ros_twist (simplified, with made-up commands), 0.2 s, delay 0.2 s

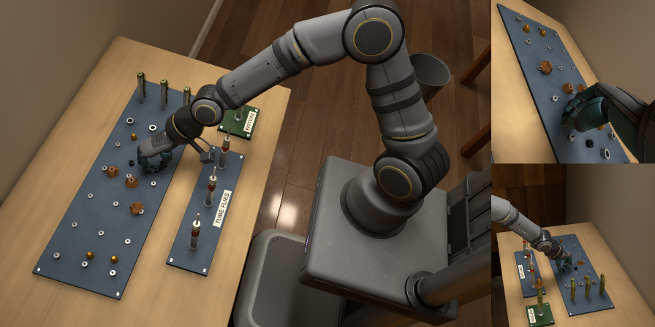R 533 42 13, 0 0 -100, 90 43 0, 6, tips 13 28 105, 20 48 106, 6 45 106. Base. Camera 345 479 802, 0 -55 -84, -95 -25 16

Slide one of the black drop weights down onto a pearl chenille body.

twist: {linear: {x: -0.001, y: 0.001, z: 0.033}, angular: {x: 0.00, y: 0.00, z: 0.00}}
gripper: {position: 0.000}
thumb: {thumb_x: 0.000, thumb_y: 0.000, thumb_z: 0.000}
index: {index_x: -0.003, index_y: -0.010, index_z: -0.006}
middle: {middle_x: 0.000, middle_y: 0.000, middle_z: 0.000}
cmd_vel: {linear: {x: 0.000, y: 0.000}, angular: {z: 0.00}}
